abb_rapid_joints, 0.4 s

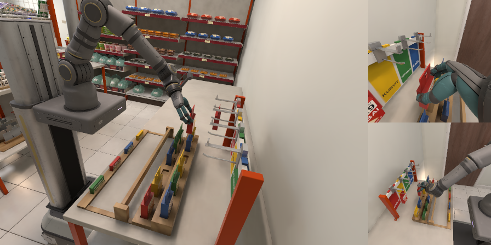R joints 7 25 21 112 92 -52 1, 572 -30 1005, 70 0 -71, 0 -100 0, 45, tips 13 10 105, 18 67 105, 3 68 105. Torso joints 575. Base. Camera 650 -632 1313, -15 86 -48, 97 23 11
MoveAbsJ [7.3,24.5,21.2,111.5,92.0,-51.6,0.7], vmax, fine, tool0;
g_MoveTo 45.0;
Set_thumb [13.0,9.8,104.7];
Set_index [18.0,67.2,105.4];
Set_middle [3.4,67.8,105.4];
Set_torso [574.9];
Set_base [0.0,0.0,0.0];

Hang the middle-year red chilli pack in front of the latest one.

MoveAbsJ [-2.3,38.3,24.2,90.9,96.7,-63.0,-5.3], vmax, fine, tool0;
g_MoveTo 30.4;
Set_thumb [13.0,20.5,103.7];
Set_index [17.7,60.2,105.3];
Set_middle [3.4,63.8,105.2];
Set_base [0.0,-0.1,0.0];
